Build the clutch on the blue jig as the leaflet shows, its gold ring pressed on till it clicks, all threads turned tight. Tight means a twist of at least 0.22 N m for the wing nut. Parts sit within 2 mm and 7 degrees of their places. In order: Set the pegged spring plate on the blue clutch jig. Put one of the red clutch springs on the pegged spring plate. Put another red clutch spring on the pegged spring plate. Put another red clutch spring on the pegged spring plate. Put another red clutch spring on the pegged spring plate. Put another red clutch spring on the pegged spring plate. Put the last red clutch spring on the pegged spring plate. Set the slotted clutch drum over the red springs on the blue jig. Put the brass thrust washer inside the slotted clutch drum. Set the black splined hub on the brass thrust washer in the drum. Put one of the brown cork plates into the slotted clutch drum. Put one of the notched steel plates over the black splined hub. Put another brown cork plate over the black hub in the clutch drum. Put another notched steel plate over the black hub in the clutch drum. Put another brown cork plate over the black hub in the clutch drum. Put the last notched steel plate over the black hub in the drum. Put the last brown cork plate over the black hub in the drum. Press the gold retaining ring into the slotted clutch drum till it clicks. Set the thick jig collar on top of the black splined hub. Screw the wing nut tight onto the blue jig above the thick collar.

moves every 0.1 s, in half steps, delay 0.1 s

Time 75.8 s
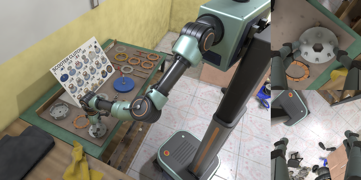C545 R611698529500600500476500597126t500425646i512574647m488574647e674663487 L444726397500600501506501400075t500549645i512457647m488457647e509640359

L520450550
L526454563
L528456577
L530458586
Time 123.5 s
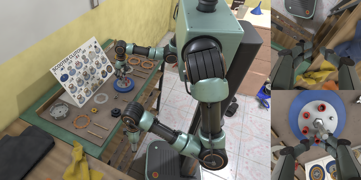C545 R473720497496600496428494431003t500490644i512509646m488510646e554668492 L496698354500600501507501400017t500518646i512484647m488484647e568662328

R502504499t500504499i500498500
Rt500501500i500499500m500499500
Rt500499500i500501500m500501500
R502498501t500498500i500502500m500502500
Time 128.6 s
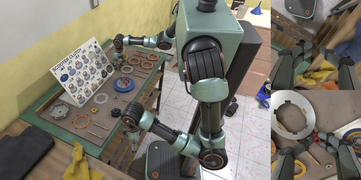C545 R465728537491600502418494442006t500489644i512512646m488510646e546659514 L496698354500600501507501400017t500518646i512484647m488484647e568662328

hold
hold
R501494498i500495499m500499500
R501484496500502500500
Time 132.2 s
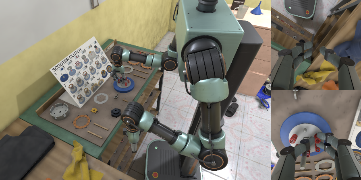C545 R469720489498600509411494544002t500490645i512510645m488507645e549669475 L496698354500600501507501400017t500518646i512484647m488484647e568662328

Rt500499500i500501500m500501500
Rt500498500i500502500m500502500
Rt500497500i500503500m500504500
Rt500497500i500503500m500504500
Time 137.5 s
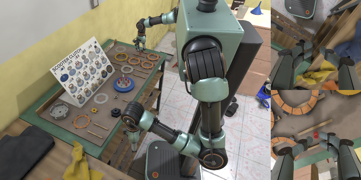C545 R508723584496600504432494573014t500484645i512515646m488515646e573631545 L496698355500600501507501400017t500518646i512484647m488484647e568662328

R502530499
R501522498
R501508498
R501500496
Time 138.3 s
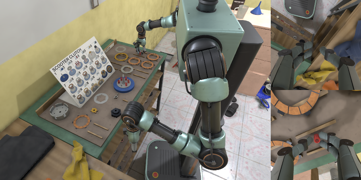C545 R508728584496600504432494573013t500485645i512514647m488515646e571636542 L496698355500600501507501400017t500518646i512484647m488484647e568662328

Ri500496500m500495500
Rt500503499i500498499m500498499
Rt500506497i500496498m500496498
Rt500504498i500497499m500498499
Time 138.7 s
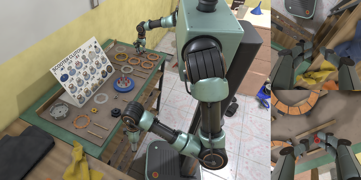C545 R508728584496600504432494573005t500489645i512511646m488510646e571636542 L496698355500600501507501400017t500518646i512484647m488484647e568662328

Rt500502500i500498500m500499500
Rt500502500i500497499
Rt500503499m500498499
hold
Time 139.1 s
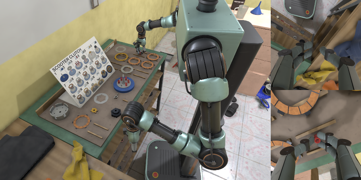C545 R508728584496600504432494573004t500489645i512511646m488510646e571636542 L496698355500600501507501400017t500518646i512484647m488484647e568662328

Rt500504498i500496499m500497499
hold
R501492498
R501482496
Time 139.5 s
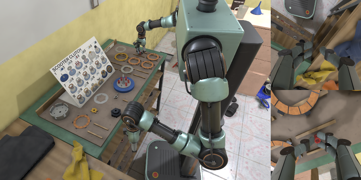C545 R508728584496600504432494573003t500490645i512510646m488510646e571635542 L496698355500600501507501400017t500518646i512484647m488484647e568663328

R498464483
R492446467
R487442449
R485448434500502500500t500504499i500495498
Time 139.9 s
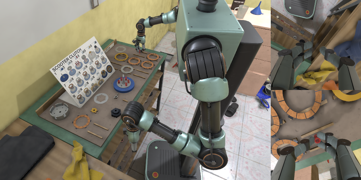C545 R506718578496600505432494573003t500490645i512510646m488509645e575626547 L496698355500600501507501400017t500518646i512484647m488484647e568662328

R483456419
R480460412t500505498i500494498m500497499
R480464406498502499500
R481468400t500506498m500496499
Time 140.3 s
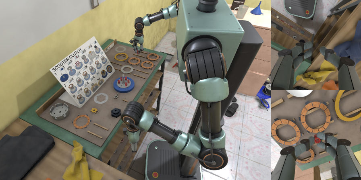C545 R502710559496600505433494574003t500490645i512510646m488509645e577620550 L496698355500600501507501400017t500518646i512484647m488484647e568663328

R482472398498502501500
R480476397499502502500
R481478393500504500500
R481480395t500503499i500496498m500500501
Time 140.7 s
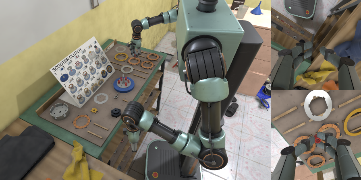C545 R497705537496600505435494575002t500490645i512510647m488508645e577632544 L496698355500600501507501400017t500518646i512484647m488484647e568663328

R481484395500502500500t500502499m500501500
R479486393500502500500t500501499i500497499m500501500
R479488393500504500500t500501500i500498499
R476490396t500501500m500501501
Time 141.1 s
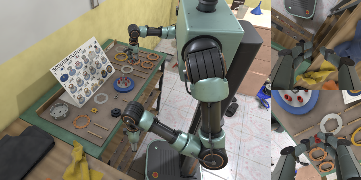C545 R492702514496600505436494577003t500490645i512511646m488509646e572657521 L496698355500600501507501400017t500518646i512484647m488484647e568663328

R475492400500504500500t500503499i500496499m500499500
R472494403
R470498413500504500500t500502499i500497499m500500499
R469500421500504500500t500501500m500501500
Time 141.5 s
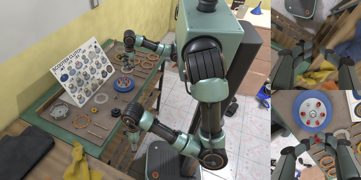C545 R485701494496600505438494579003t500490645i512510647m488509646e562670488 L496698354500600501507501400017t500518646i512484647m488484647e568663328

R466504433500504500500i500498499
R465508447500504500500
R466516466500504500500t500501499
R468524479500504500500
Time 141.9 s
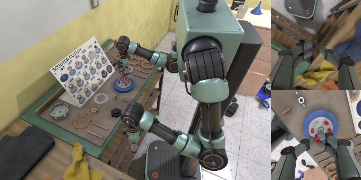C545 R477703482497600505441494580004t500489646i512511647m488509646e554669469 L496698354500600501507501400017t500518646i512484647m488484647e568663328

R475534491500504500500
R484540498499506502500
R493540502t500504498i500495498m500498499
R500540506500504500500t500506498i500494498m500497499
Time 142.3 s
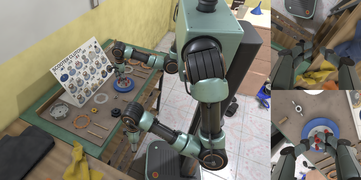C545 R473711480497600505444494582003t500489645i512510646m488509646e552669468 L496698354500600501507501400017t500518646i512484647m488484647e568662328

R506534508t500506498i500493498
R509524506499502502500t500506498m500497499
R505512503t500505498i500494498
Rt500503499i500496498m500499500
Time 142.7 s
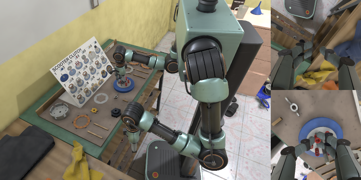C545 R474717482497600505445494583002t500490645i512510647m488508645e554669470 L496698354500600501507501400017t500518646i512484647m488484647e568662328

R502498501500500500500t500502499i500497498
Rt500501500i500497499m500501501
Rt500501500i500498499
R502500499t500501500m500501500
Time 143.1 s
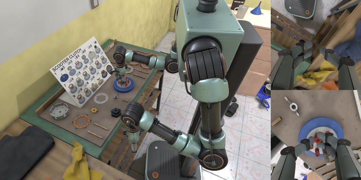C545 R474717482497600505445494583003t500490645i512510646m488509646e554669470 L496698354500600501507501400017t500518646i512484647m488484647e568662328

R502504499t500501500
R504508499
R504510499
R502512501
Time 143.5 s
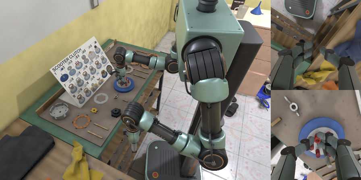C545 R474718481497600505445494583004t500489646i512510646m488509646e554669469 L496698354500600501507501400017t500518646i512484647m488484647e568662328

R502512501i500499500
R502508501
R502504501t500501500
Rt500500499i500499500
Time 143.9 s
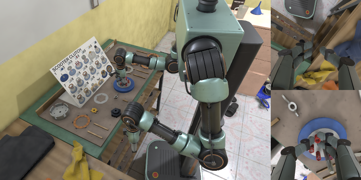C545 R474721481497600505445494583004t500489646i512511647m488510646e554669470 L496698354500600501507501400017t500518646i512484647m488484647e568662328

Rt500499500i500500499
Rt500497500i500502499m500502500
Rt500496500i500503499m500504500
Rt500495500i500505500m500505500
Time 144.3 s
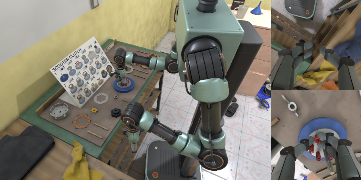C545 R474721481497600505445494583008t500487646i512512646m488511646e554669470 L496698354500600501507501400017t500518646i512484647m488484647e568662328

Rt500496500m500504500
Ri500502500
hold
Rm500501501
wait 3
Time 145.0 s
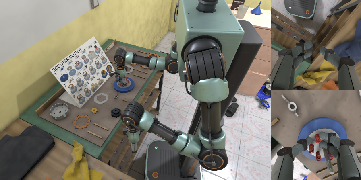C545 R474721481497600505445494583016t500483646i512516646m488516647e554669470 L496698354500600501507501400017t500518646i512484647m488484647e568662328

Ri500500501
R501500502
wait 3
R504492501 L492502485
R502484501 L480508468
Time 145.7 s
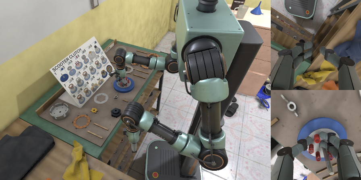C545 R474721482497600505445494583016t500483646i512516647m488516647e555669470 L496698354500600501507501400017t500518646i512484647m488484647e567662325

R502466494498500499500 L467512452
R501448488497500497500 L458514439t500503500i500497500m500497500
R510442486497500497500 L453518429t500511500i500488500m500489500
R522446489497500497500 L446520423t500519500i500480500m500481500
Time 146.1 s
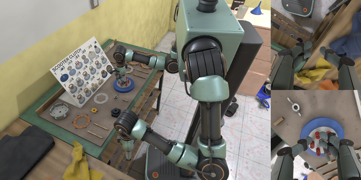C545 R474713480498600503445496583016t500483646i512516647m488516647e553669468 L488701343500600501507501400020t500519646i512483647m488482647e558652307

R542460499 L445518421t500525500i500475500m500475500
R559470510498500499500 L445518419t500527499i500473499m500472499
R573478522 L445520419498500501500t500527499i500472499m500472499
R582484533 L444520416t500525499i500475499m500474499
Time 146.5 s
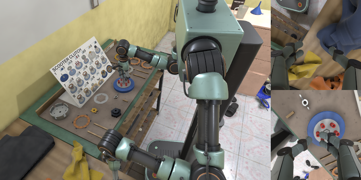C545 R482705479498600502445498583016t500483646i512516647m488516647e558670468 L477705327501600501507501400068t500544646i512458647m488459647e552645300

R581488536 L446518423
R581488538 L449518428
R575484537 L457516439i500497500
R566482532 L463512446
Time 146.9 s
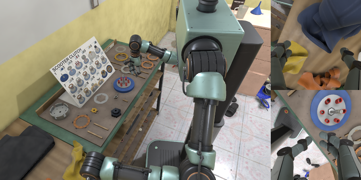C545 R501701487498600502445498583016t500483646i512516647m488516647e580668486 L463711308500600501507501400117t500568645i512434647m488433646e540645301

R551482524499500498500 L473508462
R537484518 L482506474
R518490509 L491502487
R507496504498500499500
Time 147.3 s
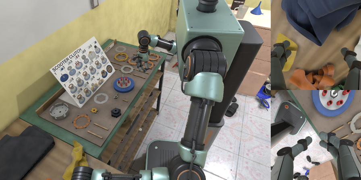C545 R511698492499600501445498583016t500483646i512516647m488516647e587663500 L457713300500600501507501400119t500569645i512433647m488433646e536646303

hold
L504498501
hold
hold
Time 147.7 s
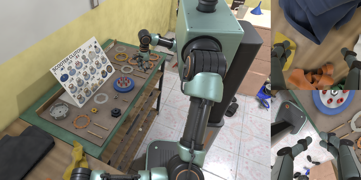C545 R511698492499600501445499583016t500483646i512516647m488516647e587663501 L457713300500600500507500400119t500569645i512433647m488433646e536646303

L503498503
hold
hold
hold
B500500498
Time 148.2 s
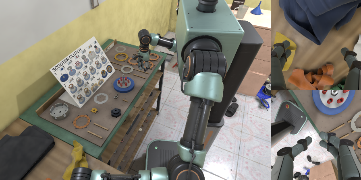C545 R511698492499600501445499583016t500483646i512516647m488516647e587663501 L457713300500600500507500400119t500569645i512433647m488433646e536646303

B500501490
L501496502 B501502480
B502504469
B502505460
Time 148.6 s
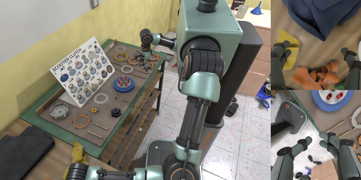C545 R515698495499600501449499586016t500483646i512516647m488516647e591663500 L450713306500600500502500400119t500569645i512433647m488433646e529646304

B503506450
B503506442
B504507435
B504507429
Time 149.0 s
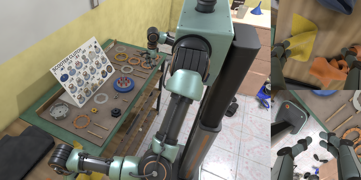C545 R528698501500600501465499594016t500483646i512516647m488516647e604663493 L431713326500600500484500401119t500569645i512433647m488433646e509646311

B504508427
B504508423
B505509421
B505509421
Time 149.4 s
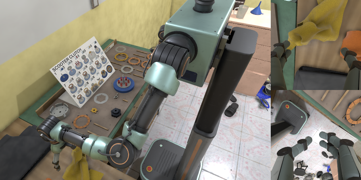C545 R546698506500600501488499599016t500483646i512516647m488516647e618663481 L412713359500600500462500408119t500569645i512433647m488433646e484646326

L502498500 B504508424
B504508427
B504508431
B504507435
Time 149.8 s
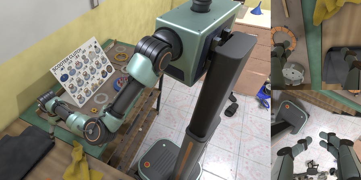C545 R565698507500600501510499599016t500483646i512516647m488516647e630663466 L401713394500600500442500419119t500569645i512433647m488433646e464646346

B503506444
B503505452
B502504461
B501503471
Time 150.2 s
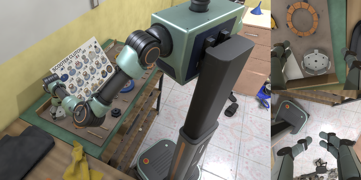C545 R578698506500600501525499597016t500483646i512516647m488516647e635663455 L398713418500600500430500428119t500569645i512433647m488433646e453646361

B501502481
B501501491
hold
hold
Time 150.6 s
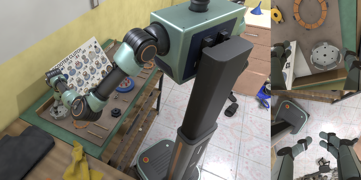C545 R581698505500600501529499596016t500483646i512516647m488516647e636663453 L398713424500600500428500431119t500569645i512433647m488433646e451646365

hold
hold
L478504496500496500500
L451510496500492500500
L439512506500490500500
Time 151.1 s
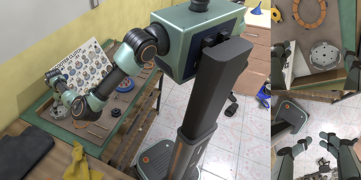C545 R581698505500600501529499596016t500483646i512516647m488516647e636663453 L395714423500600500429500429119t500569645i512433647m488433646e450646369

L440514515500490500500
L452514522501490502500
L466508521501492502500
L484502511
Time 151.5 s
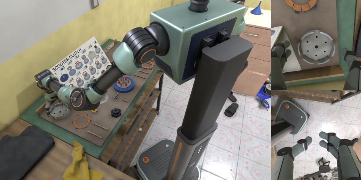C545 R580698505500600501529499596016t500483646i512516647m488516647e636663453 L383717427501600501435501424119t500569645i512433647m488433646e446646383

L497498502
hold
hold
L503502500
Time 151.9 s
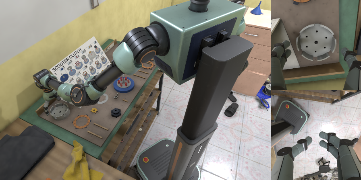C545 R581698505500600501529499596016t500483646i512516647m488516647e636663453 L381717428501600501435501424119t500569645i512433647m488433646e446646384

L503506500
L503508500
L502510499
L502518499
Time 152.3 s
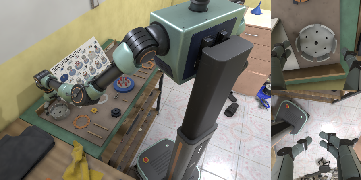C545 R580698505500600501529499596016t500483646i512516647m488516647e636663453 L381719428501600501435501424119t500569645i512433647m488433646e446646385

L503528498
L503528500
L503522500
L502512499
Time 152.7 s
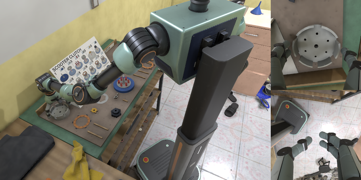C545 R580698505500600501529499596016t500483646i512516647m488516647e636663453 L381725428501600501435501424119t500569645i512433647m488433646e447647388

L502506499
hold
hold
Lt500495500i500504500m500505500
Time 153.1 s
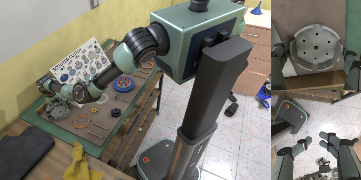C545 R580698505500600501529499596016t500483646i512516647m488516647e636663453 L381727428501600501435501424118t500568645i512433647m488433646e447647389

Lt500494500i500505500m500506500
hold
Lt500497500i500504500m500505500
Lt500503500i500504500m500505500
Li500504500m500505500
Lt500500501i500501500m500501500
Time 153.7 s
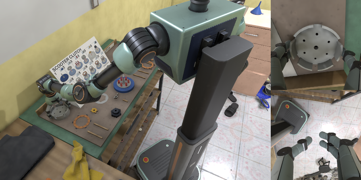C545 R580698505500600501529499596016t500483646i512516647m488516647e636663453 L381727428501600501435501424107t500565645i512440647m488441646e447647389

L503498498t500488502i500506501m500508501
Lt500477502i500514502m500515502
Lt500472501i500520501m500521501
Li500520501m500522501
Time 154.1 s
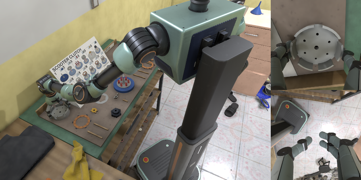C545 R580698505500600501529499596016t500483646i512516647m488516647e636663453 L381727428501600501435501424103t500562646i512442647m488442647e447647389

Lt500473500i500522500m500524500
hold
Li500522501
hold
L502496499
L502492499
L500484497498500501500
L501466487498506501500
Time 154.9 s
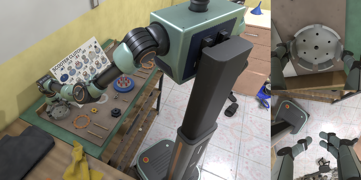C545 R580698505500600501529499596016t500483646i512516647m488516647e636663453 L381727428501600501435501424102t500562645i512442647m488443646e447647388

L504454475500510500500
L505458469501512502500
L504474475500512500500
L502488486
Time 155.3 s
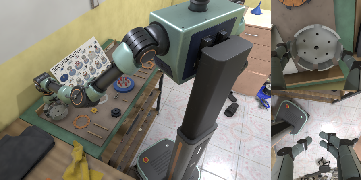C545 R580698505500600501529499596016t500483646i512516647m488516647e636663453 L381719423500600500430500429102t500562645i512442647m488443646e446646379

hold
hold
L504494502
B499499500
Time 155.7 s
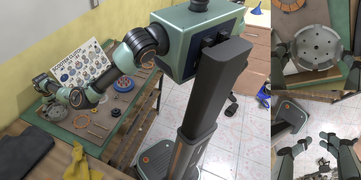C545 R580698505500600501529499596016t500483646i512516647m488516647e636663453 L381719422501600500429501430102t500562645i512442647m488443646e446645379

B493494500
B483484500
B472474500
B465467500
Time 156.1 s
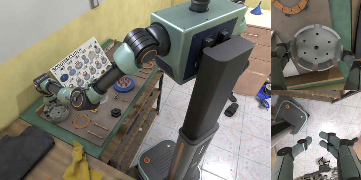C545 R585698504501600501529499596016t500483646i512516647m488516647e646662451 L386720421502600500429501430102t500562645i512442647m488443646e455645376

B462464500
B464466500
B471473500
L490504502500500500500 B481483500
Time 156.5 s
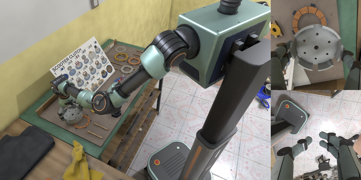C545 R608698498500600501529499596016t500483646i512516647m488516647e663662447 L408718416500600500429500430102t500562645i512442647m488443646e472645373

hold
hold
hold
hold
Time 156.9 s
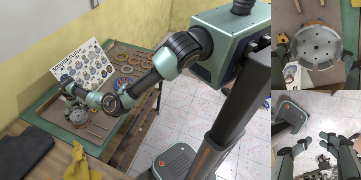C545 R612698497500600501529499596016t500483646i512516647m488516647e668663445 L413719415500600500429500430102t500562645i512442647m488443646e478645371

hold
hold
hold
hold
